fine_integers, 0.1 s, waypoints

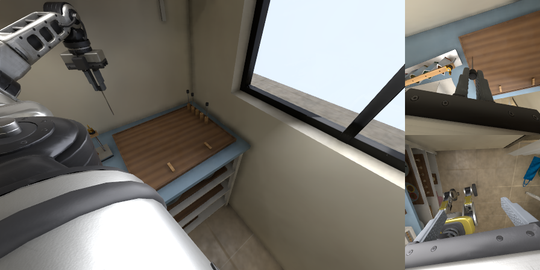R 250 -204 407, 0 0 -100, 0 -100 0, 110. L 218 703 292, 0 1 -100, 78 -63 0, 14. Base. Head 43 44. Camera 100 57 541, 53 49 -69, 68 -73 0
24961,-20405,40671,31401,-6,-12,11000,21761,70259,29239,-28321,-13456,-51,1448,0,0,0,7509,7602

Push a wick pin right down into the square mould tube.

24908,-20469,40635,31416,-7,2,11000,21818,70225,29350,-28404,-13489,9,649,-2472,-132,1151,7435,7588
